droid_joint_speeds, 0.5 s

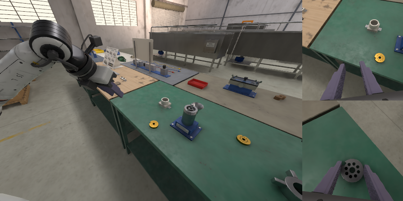R joints 52 53 -43 72 -144 92 80, 550 -572 17, 14 -46 -88, -96 -29 0, 57. L joints 81 68 -48 127 -103 99 52, 468 300 260, 59 0 -81, 0 -100 0, 37. Torso joints 351. Camera 154 29 488, 78 27 -57, 32 -95 0

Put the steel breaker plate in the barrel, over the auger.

[0.08, 0.12, 0.03, 0.40, 0.16, 0.12, -0.29, 0.63, 0.00, 0.00, 0.00, 0.00, 0.00, 0.00, 0.00, 0.71, 0.000]
